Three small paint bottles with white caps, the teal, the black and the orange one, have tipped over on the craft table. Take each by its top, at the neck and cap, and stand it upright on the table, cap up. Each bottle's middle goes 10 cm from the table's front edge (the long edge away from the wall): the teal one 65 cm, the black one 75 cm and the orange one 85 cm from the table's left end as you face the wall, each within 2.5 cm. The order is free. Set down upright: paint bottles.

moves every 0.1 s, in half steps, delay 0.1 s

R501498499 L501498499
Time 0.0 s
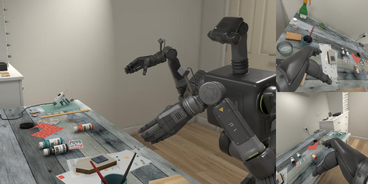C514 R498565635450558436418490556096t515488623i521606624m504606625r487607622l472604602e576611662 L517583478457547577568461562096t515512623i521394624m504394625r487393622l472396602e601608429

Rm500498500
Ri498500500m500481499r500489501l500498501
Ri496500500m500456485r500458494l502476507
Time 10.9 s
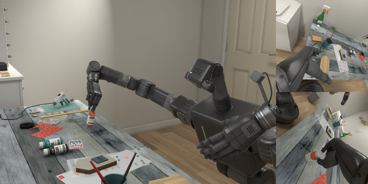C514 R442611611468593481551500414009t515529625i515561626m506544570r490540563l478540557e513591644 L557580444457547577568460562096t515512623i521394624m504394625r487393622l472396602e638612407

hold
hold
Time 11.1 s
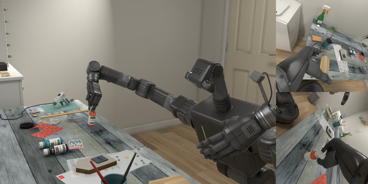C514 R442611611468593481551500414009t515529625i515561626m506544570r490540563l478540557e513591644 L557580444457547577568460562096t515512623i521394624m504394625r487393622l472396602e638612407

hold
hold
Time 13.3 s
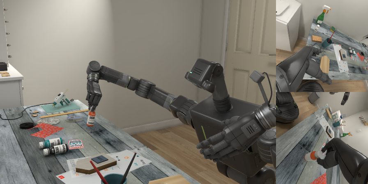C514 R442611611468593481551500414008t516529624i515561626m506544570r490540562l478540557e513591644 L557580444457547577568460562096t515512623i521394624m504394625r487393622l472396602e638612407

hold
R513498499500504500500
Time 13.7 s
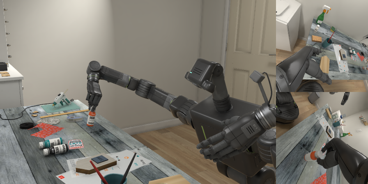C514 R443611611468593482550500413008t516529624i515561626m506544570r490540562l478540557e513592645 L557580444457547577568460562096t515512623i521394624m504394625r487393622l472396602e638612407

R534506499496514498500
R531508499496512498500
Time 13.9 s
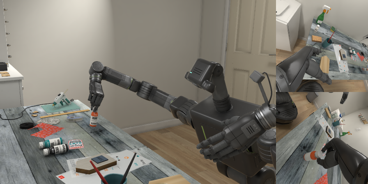C514 R446611611468593482547499412008t516529624i515561626m506544570r490540562l478540557e516596648 L557580444457547577568460562096t515512623i521394624m504394625r487393622l472396602e638612407

R526510499496510498500
R517512498499508499500
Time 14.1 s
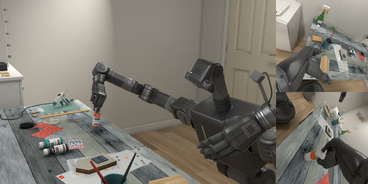C514 R449612611467593482542497409008t516529624i515561626m506544570r490540562l478540557e518601650 L557580444457547577568460562096t515512623i521394624m504394625r487393622l472396602e638612407

R510514499
R506512500
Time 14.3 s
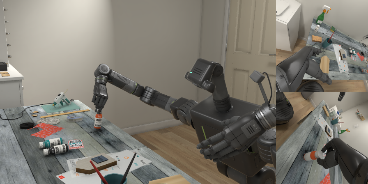C514 R451614611467593482540496408008t516529624i515561626m506544570r490540562l478540557e520604651 L557580444457547577568460562096t515512623i521394624m504394625r487393622l472396602e638612407

R503508500
R501504499
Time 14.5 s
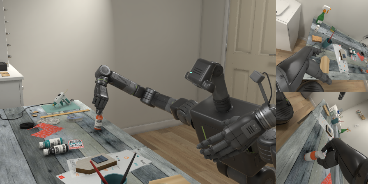C514 R451616611467593483539496408008t516529624i515561626m506544570r490540562l478540557e520605652 L557580444457547577568460562096t515512623i521394624m504394625r487393622l472396602e638612407

hold
hold
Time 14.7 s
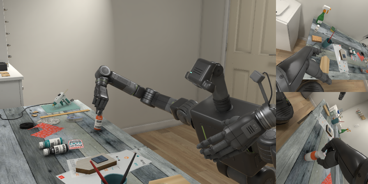C514 R451616610467593483539496408008t516529624i515561626m506544570r490540562l478540557e520606652 L557580444457547577568460562096t515512623i521394624m504394625r487393622l472396602e638612407

hold
R493502498
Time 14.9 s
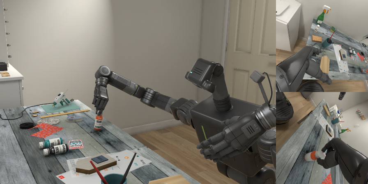C514 R451616610467593483539496408008t516529624i515561626m506544570r490540562l478540557e520606652 L557580444457547577568460562096t515512623i521394624m504394625r487393622l472396602e638612407

R486504496
R482504495
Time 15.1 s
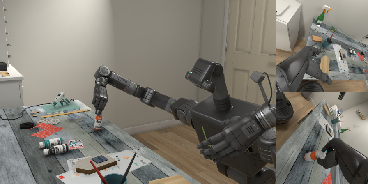C514 R450616610467593482539496408008t516529624i515561626m506544570r490540562l478540557e520605651 L557580444457547577568460562096t515512623i521394624m504394625r487393622l472396602e638612407

R485502495
R492500497
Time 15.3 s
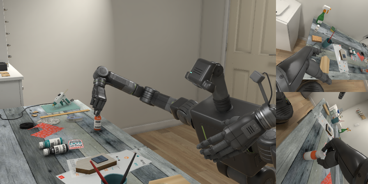C514 R448617609467593483539496408008t515529624i515561626m506544570r490540562l478540557e519603651 L557580444457547577568460562096t515512623i521394624m504394625r487393622l472396602e638612407

hold
R503498500499500501500
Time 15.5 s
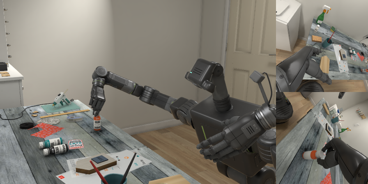C514 R447617609468593483539496408008t515529624i515561626m506544570r490540562l478540557e518602650 L557580444457547577568460562096t515512623i521394624m504394625r487393622l472396602e638612407

hold
hold
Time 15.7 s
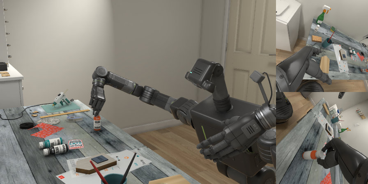C514 R447617609467593482539496408008t515529624i515561626m506544570r490540562l478540557e519602650 L557580444457547577568460562096t515512623i521394624m504394625r487393622l472396602e638612407

R501500501t500501500i500498499
R501502501t499500500i500499500
R503498500t500499500i500501500
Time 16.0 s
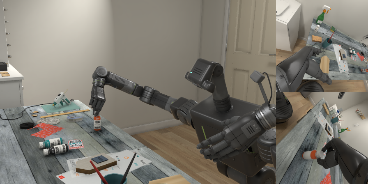C514 R447617609467593482539496408008t515529624i515561626m506544570r490540562l478540557e519603651 L557580444457547577568460562096t515512623i521394624m504394625r487393622l472396602e638612407

R501488499t501498500i500502500
R501476499t501497500i500504500
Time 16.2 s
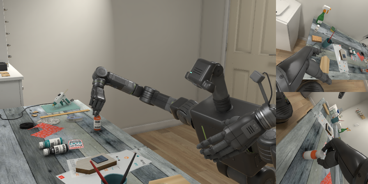C514 R447617609467593482539496408008t515529624i515561626m506544570r490540562l478540557e519603651 L557580444457547577568460562096t515512623i521394624m504394625r487393622l472396602e638612407

R501466499t500496500i499504500
R500456492t499492500i499511500m500500502r500500501l500500501
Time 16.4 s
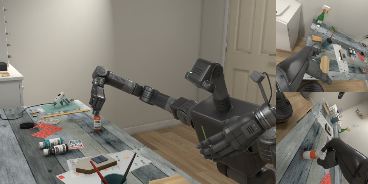C514 R447615609467593482539496408011t516527624i516562626m506544570r490540562l478540557e518602650 L557580444457547577568460562096t515512623i521394624m504394625r487393622l472396602e638612407

R494450478t499487500i499515500r500500502
R480462448500498503500t500485500i500517500m500500502l500500502
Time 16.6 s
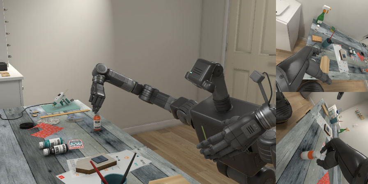C514 R447611609467593482539496408015t515524624i515566626m506544570r490540562l478540557e517599649 L557580444457547577568460562096t515512623i521394624m504394625r487393622l472396602e638612407

R466480417498496507500t500490500m500500502r500500502
R459502400498494507500t500496500m500500502r500500502
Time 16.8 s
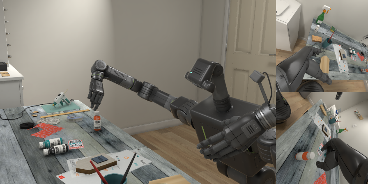C514 R445607605467592482540496408030t515515624i515577626m506544572r490540564l478540558e516595647 L557580444457547577568460562096t515512623i521394624m504394625r487393622l472396602e638612407

R459512397497494508500l501499501
R459518397498496510500
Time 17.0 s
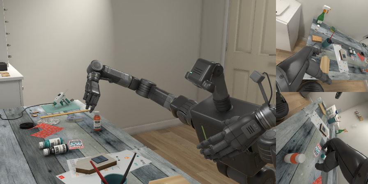C514 R441607594465592481542497409037t515511624i515582626m506543573r490540565l478540559e513590644 L557580444457547577568460562096t515512623i521394624m504394625r487393622l472396602e638612407

R459518394497496511500
R459518394497494511500
